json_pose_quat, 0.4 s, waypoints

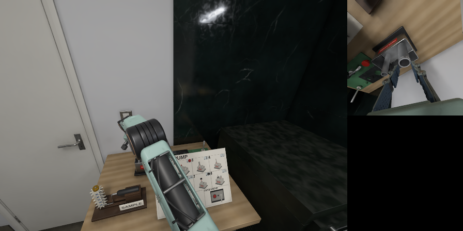R 736 182 176, 37 -15 -92, 40 92 0, 40. Base. Camera 10 115 754, 88 -20 -43, -22 -98 0
{"arm": {"position": [0.736, 0.182, 0.176], "rotation": [0.201, 0.198, 0.959, -0.039], "gripper": 0.040}, "base": [0.000, 0.000, 0.000]}

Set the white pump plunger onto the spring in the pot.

{"arm": {"position": [0.740, 0.149, 0.204], "gripper": 0.028}, "base": [-0.001, -0.001, 0.001]}
